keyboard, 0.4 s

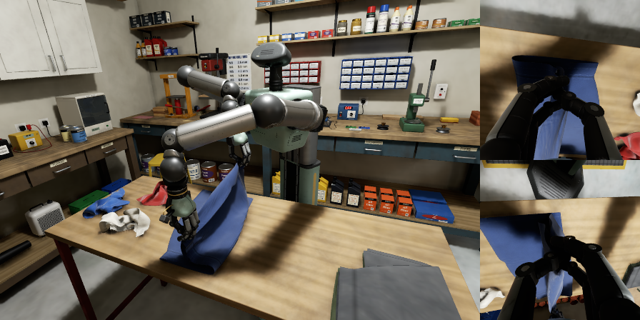R -17 418 1015, 14 99 -6, 92 -15 -37, 0, tips 0 1 140, 23 -5 141, 0 17 148, -23 0 143. L -207 514 663, 0 100 1, -93 -1 37, 0, tips 0 -1 140, 23 5 140, 0 -16 148, -23 2 143. Base. Camera 1463, -2 37 93, 100 5 0

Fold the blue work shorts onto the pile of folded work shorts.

R> d5 r31 s4 l1 L> d13 r15 s4 e1
